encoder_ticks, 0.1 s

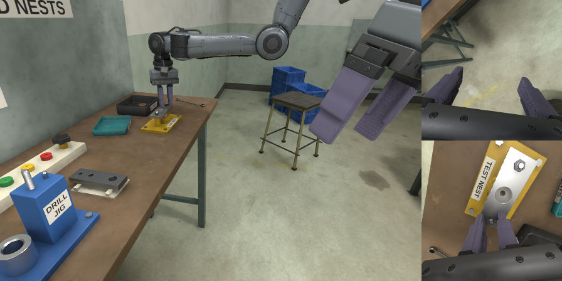R joints 11 10 38 78 17 -93 43, 391 -566 72, 0 0 -100, 99 -15 0, 22. L joints 3 4 -22 123 35 -111 80, 426 128 250, 21 -22 -95, -98 -2 -21, 94. Torso joints 624. Camera 703 264 364, -47 -76 -46, -86 52 2
2173,2160,2479,2932,2239,994,2534,22,2079,2093,1800,3442,2451,790,2959,94,624

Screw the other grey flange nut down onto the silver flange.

2169,2157,2510,2938,2094,994,2341,22,2079,2093,1800,3442,2451,790,2959,94,624
